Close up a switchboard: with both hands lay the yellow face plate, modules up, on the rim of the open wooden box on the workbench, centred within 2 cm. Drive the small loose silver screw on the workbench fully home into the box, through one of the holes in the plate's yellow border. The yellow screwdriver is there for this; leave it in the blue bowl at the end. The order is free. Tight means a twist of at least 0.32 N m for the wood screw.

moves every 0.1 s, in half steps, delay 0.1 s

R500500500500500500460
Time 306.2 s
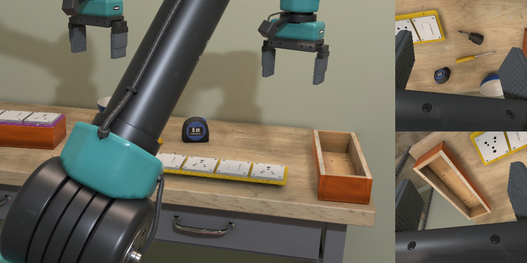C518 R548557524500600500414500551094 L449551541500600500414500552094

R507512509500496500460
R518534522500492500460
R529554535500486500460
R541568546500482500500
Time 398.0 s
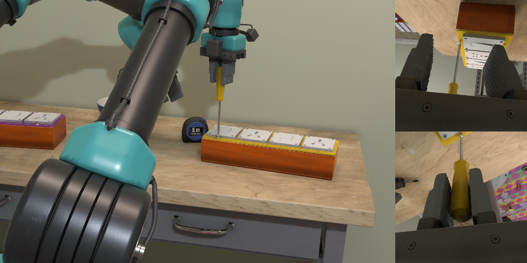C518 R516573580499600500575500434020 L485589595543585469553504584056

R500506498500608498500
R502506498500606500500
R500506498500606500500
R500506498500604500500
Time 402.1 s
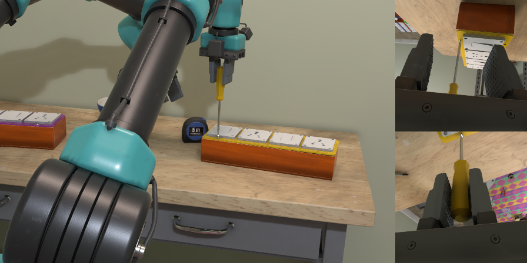C518 R516573580500600500590500456020 L485589595543585469553504584056

hold
hold
R500500500
R498504502498504498500
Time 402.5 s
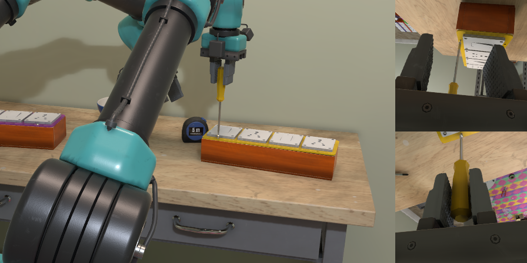C518 R516573580499600501590501456020 L485589595543585469553504584056

R498506502498508498500
R498506500500506498500
hold
hold
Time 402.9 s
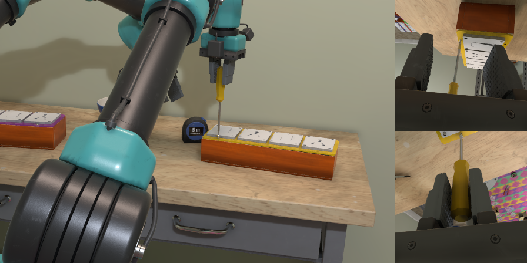C518 R516573580500600500588500453020 L485589595543585469553504584056

hold
R502506500500546500500
R502506500500590500500
R502506498500606500500
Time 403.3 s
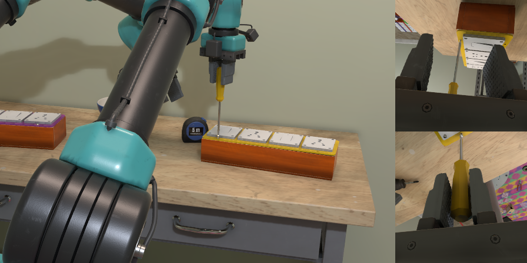C518 R516573580500600500575500434020 L485589595543585469553504584056

R502506498500608500500
R502506498500608500500
R502506498500604500500
R498506498500604498500
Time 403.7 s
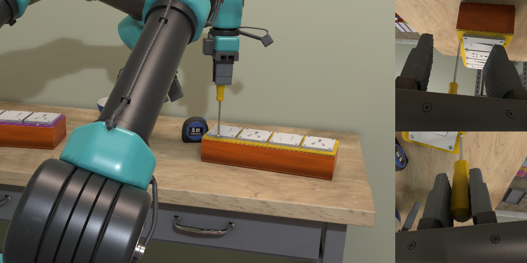C518 R516573579500600500505500400020 L485589595543585469553504584056

R498506498500604498500
R500506498500604500500
R502506498500604502500
R498506498500606500500
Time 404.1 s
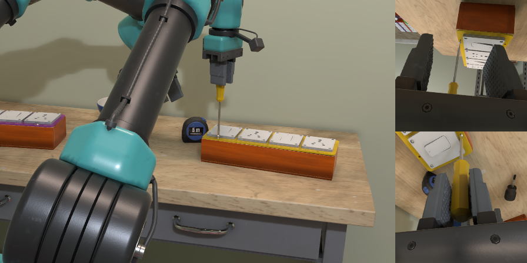C518 R516573579500600500435500424020 L485589595543585469553504584056

R496506498500604498500
R498506498500604500500
R498506500500604500500
R498506500500602500500
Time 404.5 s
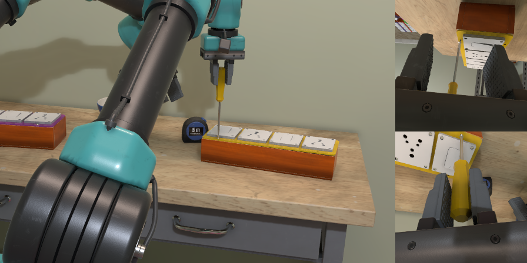C518 R515573579500600500400500491020 L485589595543585469553504584056

R498506500500604500500
R498506502500586500500
R500506500500546500500
R500506500
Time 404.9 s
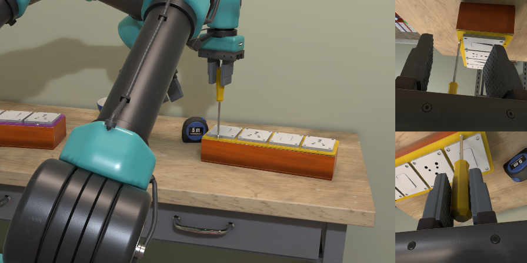C518 R515573579500600500415500553020 L485589595543585469553504584056

hold
hold
R500500500500496500500
R500494500500482500500
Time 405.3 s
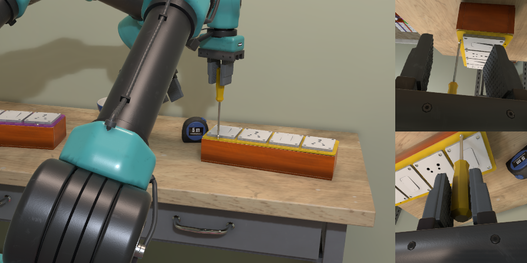C518 R515573579500600500416500554020 L485589595543585469553504584056

R500494502498448500500
R500496502498414500500
R502500500500398500500
R504498500500394500500
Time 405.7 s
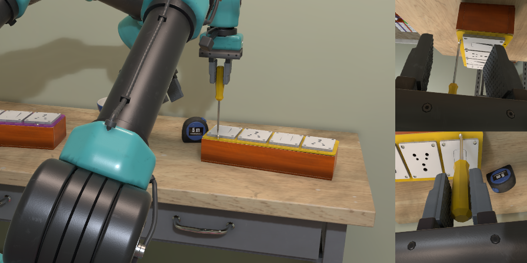C518 R515572579500600500401500510020 L485589595543585469553504584056

R504500500500394500500
R502500500500396500500
R502498500500394500500
R502500504498394500500
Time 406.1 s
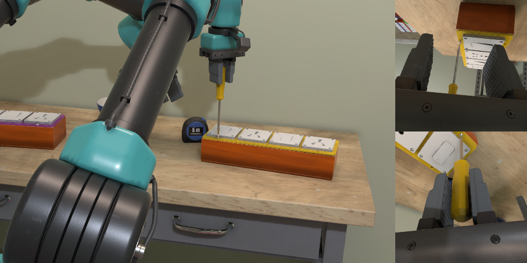C518 R516572579500600500424500435020 L485589595543585469553504584056

R503500506498394500500
R500500502500394500500
R498500502500394500500
R498500502500394500500
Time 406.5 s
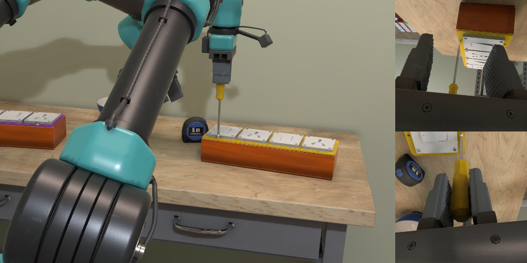C518 R516572579500600500493500400020 L485589595543585469553504584056

R498500502500394500500
R500498502500394500500
R498500502500394500500
R498502500500402500500
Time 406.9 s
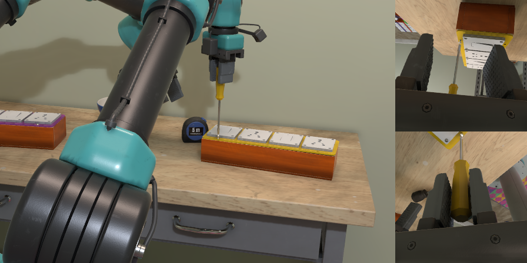C518 R516572580500600500567500426020 L485589595543585469553504584056

R498502500500440500500
R500504500
R502504500
R504502498500500500500
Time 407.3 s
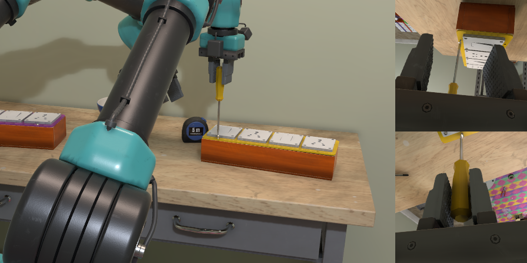C518 R515573580500600500590500455020 L485589595543585469553504584056

R504502498
hold
hold
R500502500
R502504502498504500500
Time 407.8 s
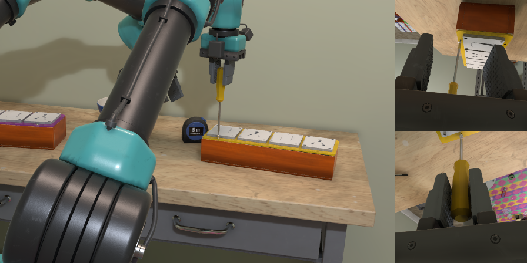C518 R516573580500600501590500456020 L485589595543585469553504584056

R500506502498508500500
R498506500500506498500
hold
hold
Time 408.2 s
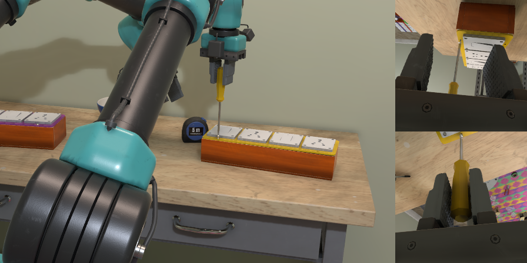C518 R516573580500600500588500452020 L485589595543585469553504584056

hold
R502506500500544500500
R502506500500590500500
R502508498500606500500
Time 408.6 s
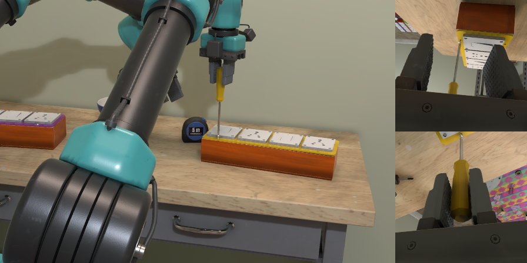C518 R516573580500600500581500441020 L485589595543585469553504584056

R500508498500608498500
R502506498500608500500
R502506498500606500500
R500506498500604500500
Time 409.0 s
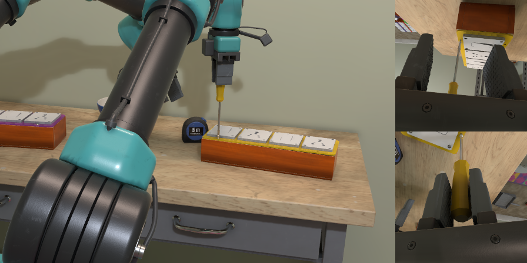C518 R516573580500600500516500401020 L485589595543585469553504584056

R498506498500606498500
R498506498500604498500
R500506498500604500500
R498506498500604500500
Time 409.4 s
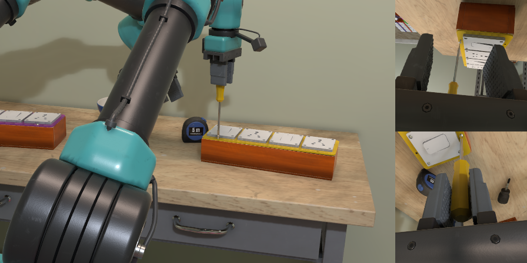C518 R516573579500600500442500418020 L485589595543585469553504584056

R498506498500604500500
R498506498500604500500
R498506500500604500500
R498506500500606500500
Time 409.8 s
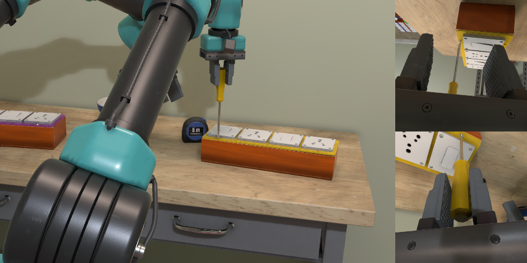C518 R515573579500600501402500481020 L485589595543585469553504584056

R498506500500602500500
R498506500500584500500
R500506502498546500500
R500506502
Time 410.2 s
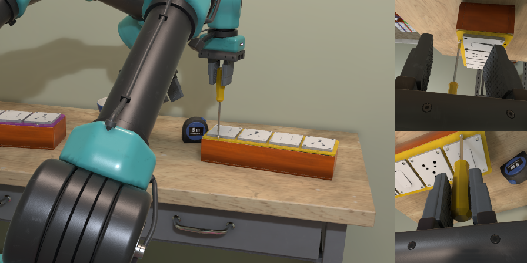C518 R515573579500600500413500550020 L485589595543585469553504584056

R500506500500504500500
hold
hold
R500500500500496500500
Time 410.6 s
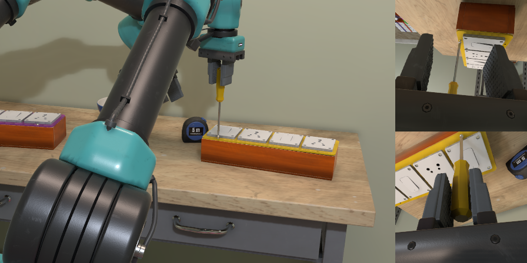C518 R515573579500600500416500555020 L485589595543585469553504584056

R500494500500482500500
R500494500500448500500
R500496500500412500500
R502500500500396500500
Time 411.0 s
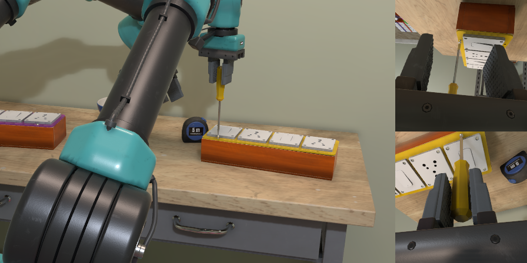C518 R515573579500600500407500538020 L485589595543585469553504584056

R504500500500394500500
R502500500500396498500
R500500500500396498500
R500498504498394500500
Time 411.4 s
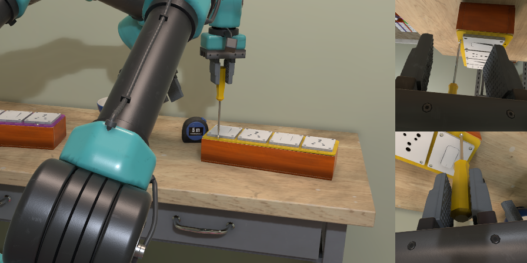C518 R516573579500600500408500461020 L485589595543585469553504584056

R502498504498394500500
R502500502500396500500
R500500502500396500500
R500500502500394500500
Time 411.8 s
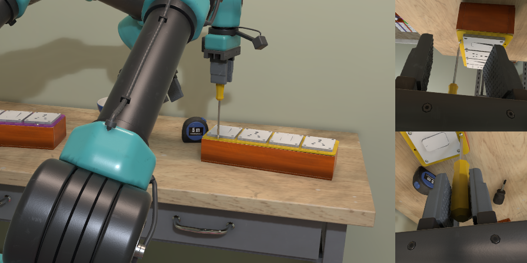C518 R516572579500600500464500407020 L485589595543585469553504584056

R500500502500394500500
R500500502500394500500
R498500502500394500500
R498498502500396500500
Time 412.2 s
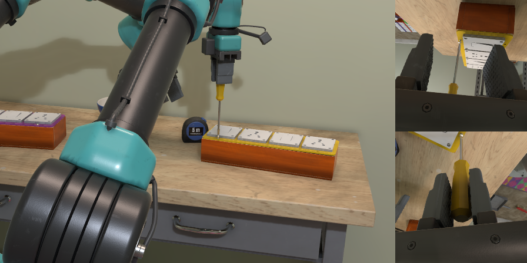C518 R516573580500600500543500410020 L485589595543585469553504584056

R498500504498402500500
R498504502498438500500
R500506500500478500500
hold
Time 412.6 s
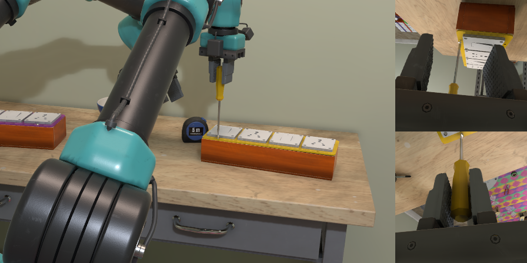C518 R515573580500600499589500454020 L485589595543585469553504584056

R502502500
R504502498
hold
hold
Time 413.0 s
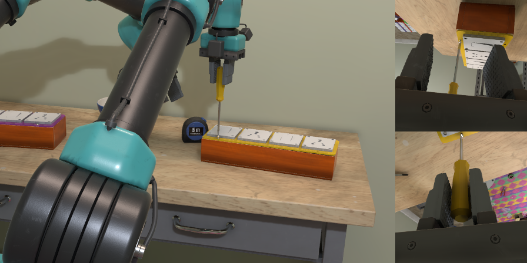C518 R516573580500600500590500456020 L485589595543585469553504584056

R500502500
R498504500500504498500
R498506500500508498500
hold
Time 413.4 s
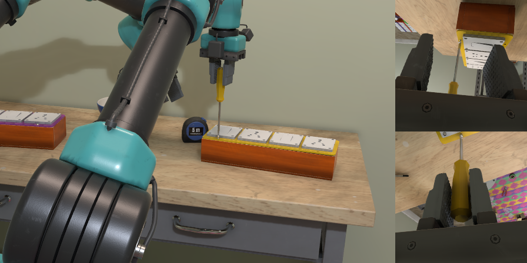C518 R516573580500600500589500454020 L485589595543585469553504584056

hold
R500506500500546500500
R502506500500590500500
R502506500500606500500
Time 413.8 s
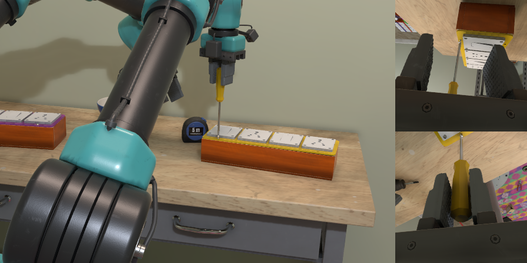C518 R516573580500600500575500434020 L485589595543585469553504584056

R502506498500610500500
R502506498500606500500
R502506498500604500500
R500506498500604500500
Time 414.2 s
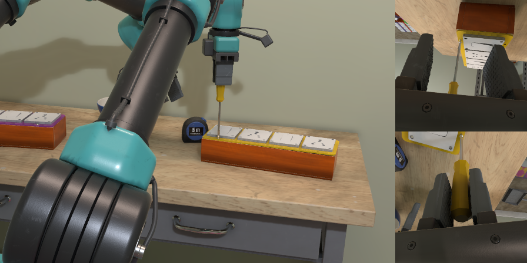C518 R516573580500600500506500400020 L485589595543585469553504584056

R498506498500604498500
R498506498500604498500
R500506498500604500500
R498506496502606500500
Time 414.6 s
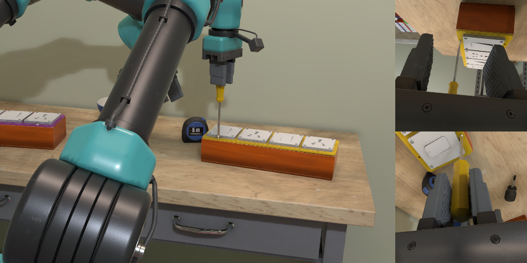C518 R516573579500600500435500424020 L485589595543585469553504584056

R498506500500606500500
R498506500500604500500
R498506500500604500500
R498506500500604500500
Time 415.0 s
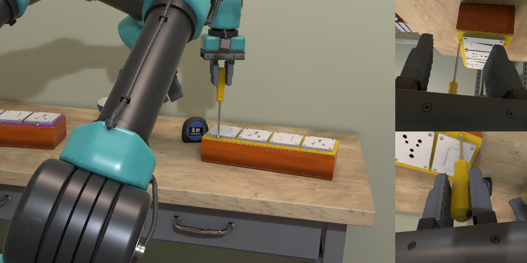C518 R515573579500600500400500491020 L485589595543585469553504584056

R498506502500604500500
R498506502500584500500
R500506498502544500500
R500506498502516500500
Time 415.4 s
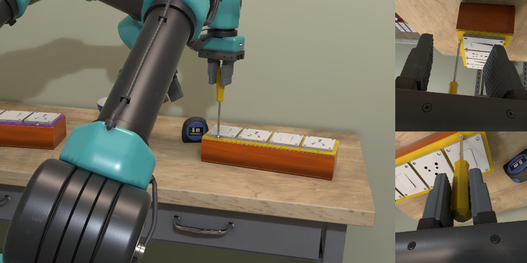C518 R515573579500600500415500553020 L485589595543585469553504584056

hold
hold
R500500500500494500500
R500494500500482500500
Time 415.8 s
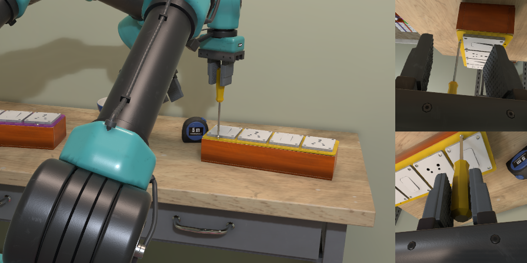C518 R515573579500600500416500554020 L485589595543585469553504584056

R500494502498448500500
R502496502498414500500
R502500500500398500500
R502498500500394500500
